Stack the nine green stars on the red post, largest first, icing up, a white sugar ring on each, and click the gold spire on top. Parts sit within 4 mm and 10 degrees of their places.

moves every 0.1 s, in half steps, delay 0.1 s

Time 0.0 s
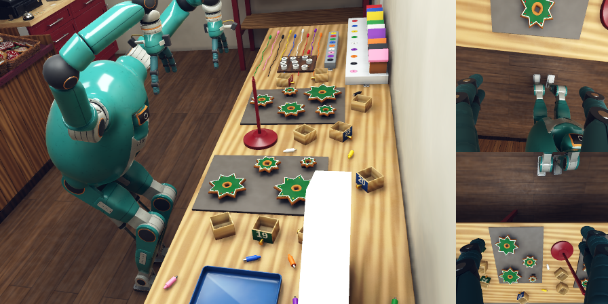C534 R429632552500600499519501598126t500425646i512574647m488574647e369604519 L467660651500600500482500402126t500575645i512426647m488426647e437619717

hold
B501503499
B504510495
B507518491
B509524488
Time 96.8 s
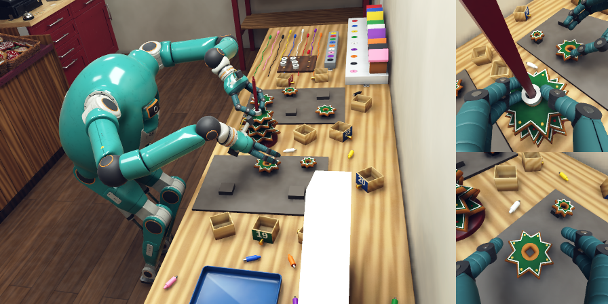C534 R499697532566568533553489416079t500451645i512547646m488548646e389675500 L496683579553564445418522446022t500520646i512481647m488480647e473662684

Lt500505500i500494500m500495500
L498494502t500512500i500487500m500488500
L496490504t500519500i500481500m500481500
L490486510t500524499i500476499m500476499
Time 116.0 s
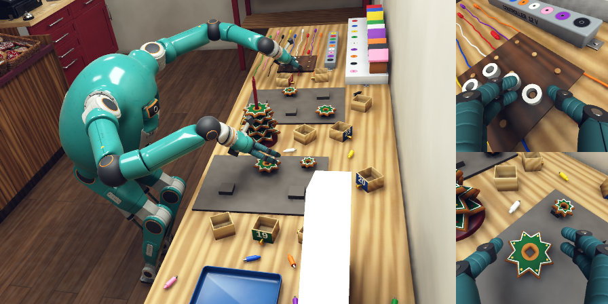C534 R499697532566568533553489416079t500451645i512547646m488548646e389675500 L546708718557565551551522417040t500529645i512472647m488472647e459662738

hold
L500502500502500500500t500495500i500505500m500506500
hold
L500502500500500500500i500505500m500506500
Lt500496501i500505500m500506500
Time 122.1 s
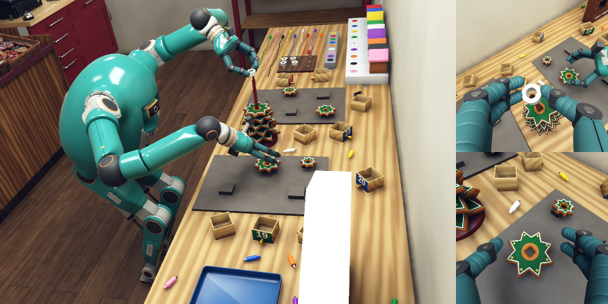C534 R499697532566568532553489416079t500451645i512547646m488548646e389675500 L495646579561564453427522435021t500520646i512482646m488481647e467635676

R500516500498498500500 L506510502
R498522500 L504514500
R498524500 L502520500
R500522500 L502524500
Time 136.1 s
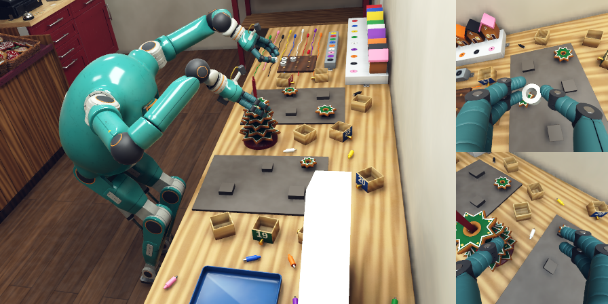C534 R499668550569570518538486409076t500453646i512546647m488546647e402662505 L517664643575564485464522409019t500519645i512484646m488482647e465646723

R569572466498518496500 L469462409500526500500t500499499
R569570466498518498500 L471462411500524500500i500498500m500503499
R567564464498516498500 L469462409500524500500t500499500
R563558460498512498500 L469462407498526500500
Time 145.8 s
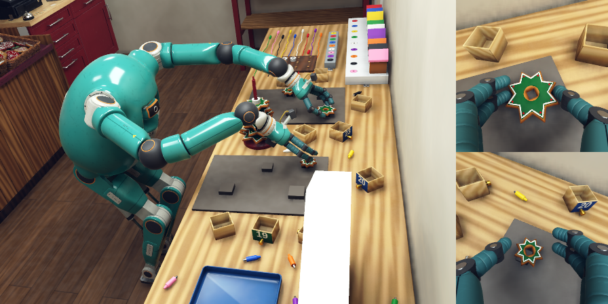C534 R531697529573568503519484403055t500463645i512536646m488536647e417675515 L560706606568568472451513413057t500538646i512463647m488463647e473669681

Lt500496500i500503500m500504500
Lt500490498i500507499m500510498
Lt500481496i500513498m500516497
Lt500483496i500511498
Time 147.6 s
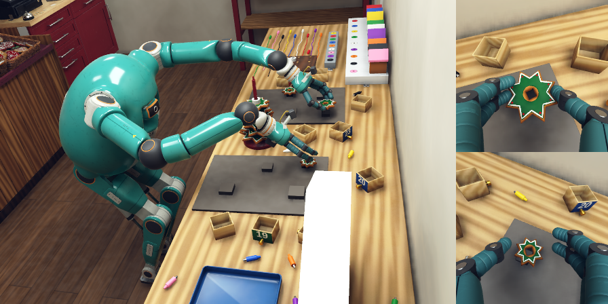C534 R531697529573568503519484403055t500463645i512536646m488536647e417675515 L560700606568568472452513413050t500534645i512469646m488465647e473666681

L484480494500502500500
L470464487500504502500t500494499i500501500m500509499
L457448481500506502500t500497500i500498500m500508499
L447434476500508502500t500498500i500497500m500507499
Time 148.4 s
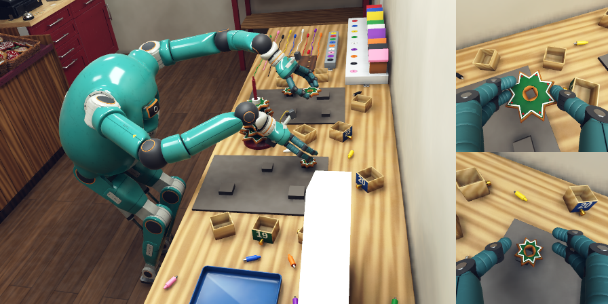C534 R531697529573568503519484403055t500463645i512536646m488536647e417675515 L543680599564570468445512417049t500534646i512471646m488465647e473655683

L437422472502508504500i500499500m500506499
L437424472502508504500t500494499i500502500m500509499
L437424472500510502500t500492499i500504500m500510499
L437426472500510502500
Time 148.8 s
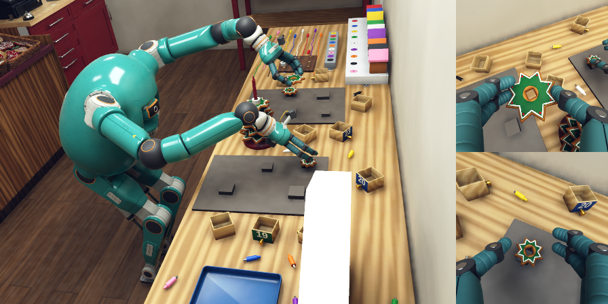C534 R531697529573568503519484403055t500463645i512536646m488536647e417675515 L529663593560572464439511421050t500534645i512470646m488465647e471646681

L435430472502508504500t500493499m500508499
L435444472502506502500t500496500i500499500m500507499
L435458472500504502500t500498500i500498500m500506499
L435474472500502502500i500497500
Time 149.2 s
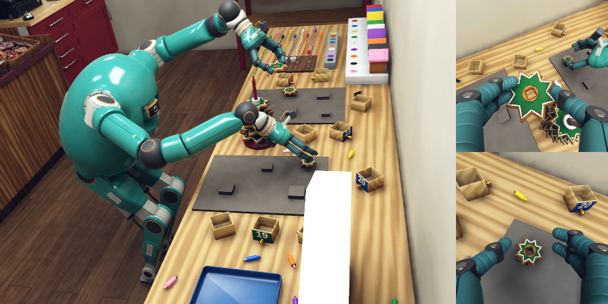C534 R531697529573568503519484403055t500463645i512536646m488536647e417675515 L514648587556573461434511425046t500533645i512473646m488465647e468637676

L437486472t500498499m500505499
L443496474i500498500
L453504479
L470510487t500496500i500500501m500506499
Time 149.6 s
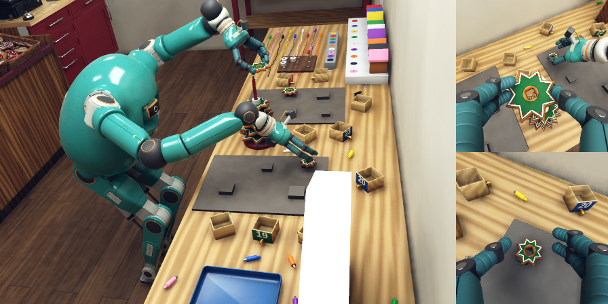C534 R531697529573568503519484403055t500463645i512536646m488536647e417675515 L501644581556573460434510426049t500534645i512470646m488465647e465633671

L482512493t500493500i500502500m500508499
L492512496t500492499i500504499m500509498
L498510498t500494499i500502499m500508499
Lt500496499m500507499
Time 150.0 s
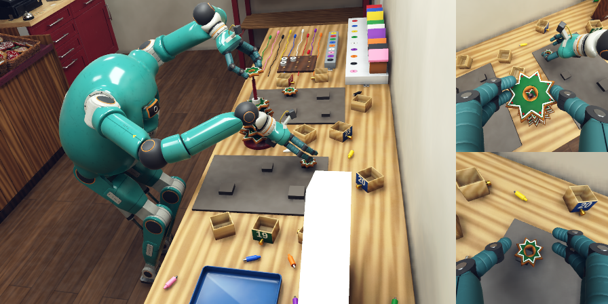C534 R531697529573568503519484403055t500463645i512536646m488536647e417675515 L496646579556573461434510426048t500533646i512471646m488465647e465633670

Lt500497499i500498500m500506499
Lt500498500
Li500498501
Lt500498500i500498501m500505500
L502502502502500502500t500496499i500499500m500505499
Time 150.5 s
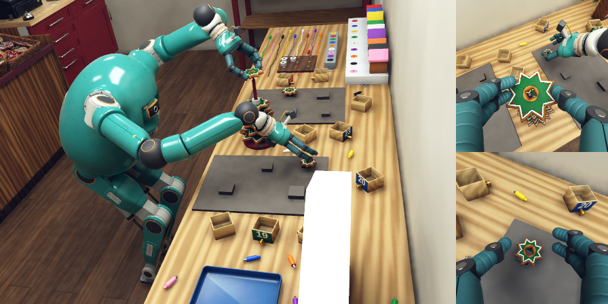C534 R531697529573568503519484403055t500463645i512536646m488536647e417675515 L496647579555573460434510426050t500534646i512470646m488465647e465634670

L504504502504500504500m500506499
L504506500504500504500
L502510500504500504500i500501500
L500514500t500495499i500502500m500508499
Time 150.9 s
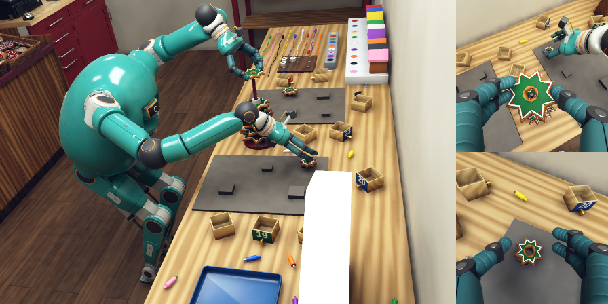C534 R531697529573568503519484403055t500463645i512536646m488536647e417675515 L496648579554576462433511426049t500534645i512470646m488465647e465634669

L500516500t500494499
L500516500t500495499m500507499
L500516500
L500510500t500496500i500499500m500506499
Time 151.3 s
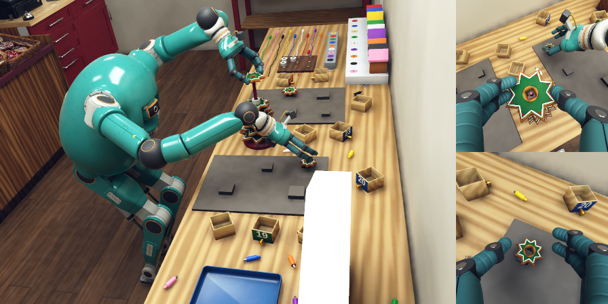C534 R531697529573568503519484403055t500463645i512536646m488536647e417675515 L496651579553576463433511426048t500534645i512472646m488465647e465635670

L500506500t500497500
Li500498500
Lm500505499
Lt500497499
Lm500506499
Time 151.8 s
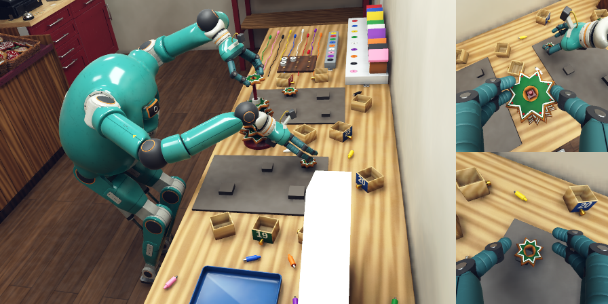C534 R531697529573568503519484403055t500463645i512536646m488536647e417675515 L496653579553576463433511426050t500534646i512470646m488465647e466636670

L500500500t500495499i500502500m500508499
L500508500t500493499i500503500m500509499
L500520500t500492499i500503500m500510499
L502534500t500493499m500508499
L502546500t500495499i500499500m500507499
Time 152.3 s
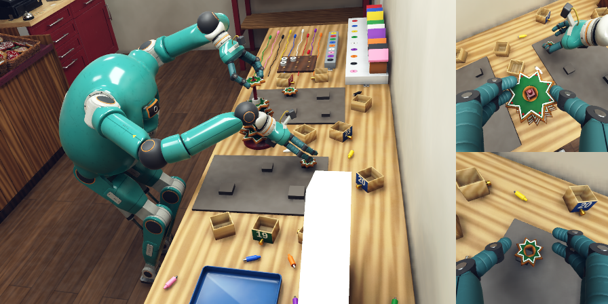C534 R531697529573568503519484403055t500463645i512536646m488536647e417675515 L496656579553576463433511426047t500533645i512472646m488465647e466637670

L500550500t500497500
L500548500t500498500i500498500m500506499
L500536500i500498500
L500526500m500505500
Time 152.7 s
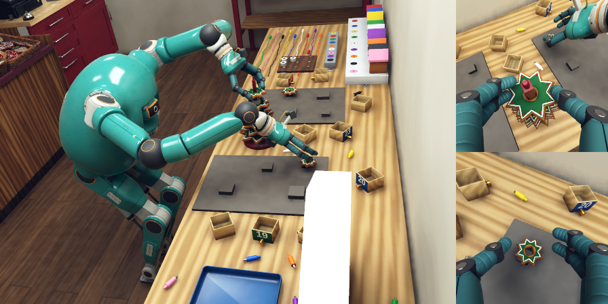C534 R531697529573568503519484403055t500463645i512536646m488536647e417675515 L496666579553576463433511426049t500534646i512471646m488465647e468642672

L500514500
L500508500
L500504500m500506499
hold
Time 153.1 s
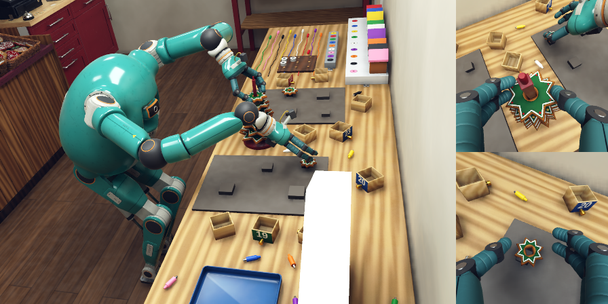C534 R531697529573568503519484403055t500463645i512536646m488536647e417675515 L496669579553576463433511426050t500534646i512470646m488465647e469644672

hold
Lm500504499
L500502500t500499500m500501500
Lt500501500i500499500m500499500
Lt500502500i500498500m500498500
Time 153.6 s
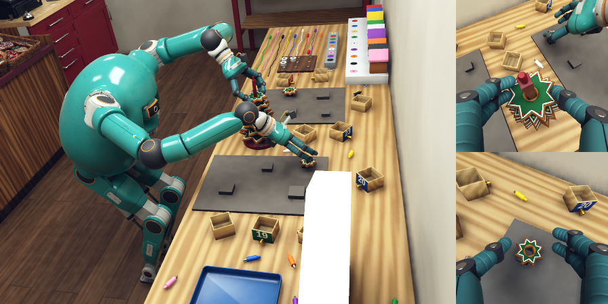C534 R531697529573568503519484403055t500463645i512536646m488536647e417675515 L496669579553576463433511426050t500534646i512470646m488464647e469645672

L500498500t500504500i500496500m500497500
Lt500505500i500495500m500496500
L500494500t500508500i500490500m500493500
L496490502t500506500m500496500
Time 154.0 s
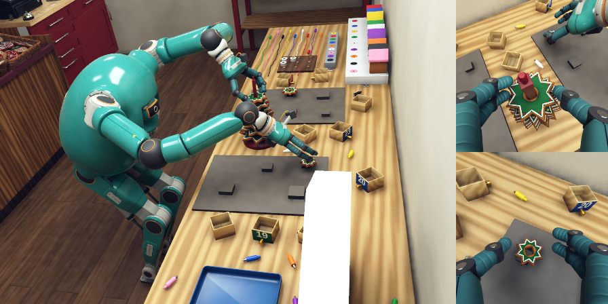C534 R531697529573568503519484403055t500463645i512536646m488536647e417675515 L497669579553576463433511426058t500539646i512466646m488461647e469645672

L488484508
L480480515
L469478523i500498501
L459476529
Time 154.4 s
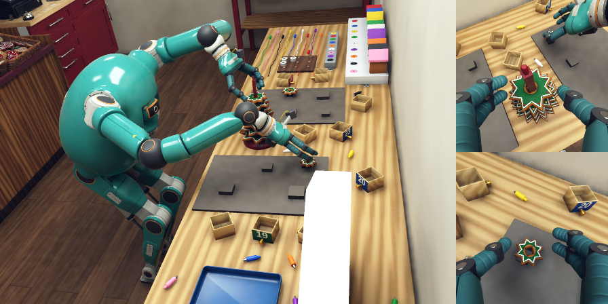C534 R531697529573568503519484403055t500463645i512536646m488536647e417675515 L493665581553576463433511426068t500544646i512459646m488458647e469643674

L457472529
L459472529
L469478523
L480482515
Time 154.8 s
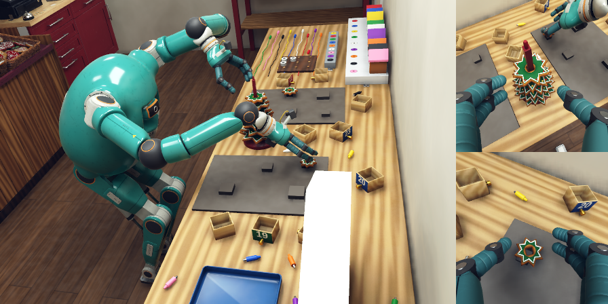C534 R531697529573568503519484403055t500463645i512536646m488536647e417675515 L484660588553576463433511426069t500544646i512457647m488458647e469639678

L490492506
hold
L500500500
hold
L502500500t500496500i500504500m500504500
L504502510t500488500i500512500m500512500
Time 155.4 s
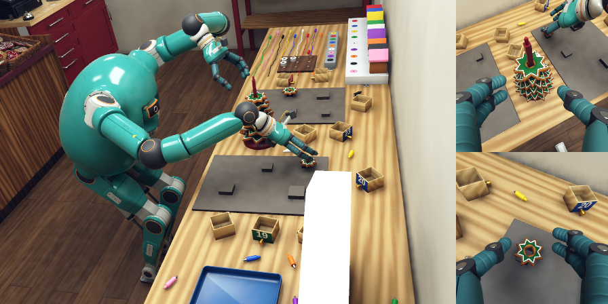C534 R531697529573568503519484403055t500463645i512536646m488536647e417675515 L482658589553576463433511426069t500544646i512457647m488458647e468637679

L511506524500498500500
L519512543500494498500t500496500i500503500m500502500
L526516563500492498500t500494499i500505499m500505499
L533522581500490498500t500496500
